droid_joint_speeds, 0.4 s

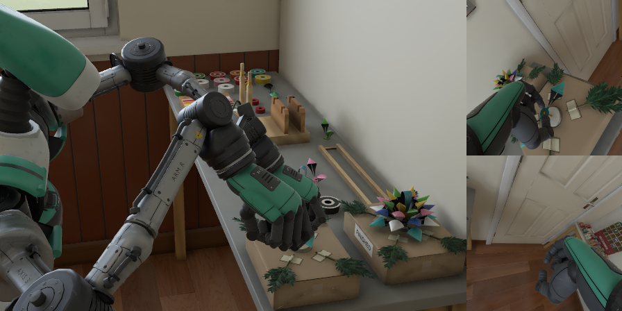R joints 111 74 -65 123 70 -110 75, 472 -326 253, 0 0 -100, 80 -60 0, 5, tips 18 33 106, 18 61 108, 7 43 74, -10 40 66, -22 39 59. L joints 122 21 -109 92 74 -51 56, 604 -41 98, 3 -1 -100, -91 42 -3, 7, tips 18 -31 107, 18 -62 108, 6 -44 65, -10 -42 58, -22 -41 52. Torso joints 152. Base. Camera 235 -1103 774, 20 89 -42, 98 -22 0

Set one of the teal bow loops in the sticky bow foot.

[0.00, 0.00, 0.00, 0.00, 0.00, 0.00, 0.00, 0.95, 0.000, 0.000, 0.000, 0.000, 0.000, 0.000, 0.000, 0.000, 0.000, 0.000, 0.000, 0.000, 0.000, 0.000, 0.000, -0.04, -0.01, -0.01, -0.04, -0.02, 0.03, -0.01, 1.00, 0.000, 0.000, 0.000, 0.000, 0.000, 0.000, 0.000, 0.000, 0.000, 0.000, 0.000, 0.000, 0.000, 0.000, 0.000, 0.000, 0.000, 0.000, 0.000]
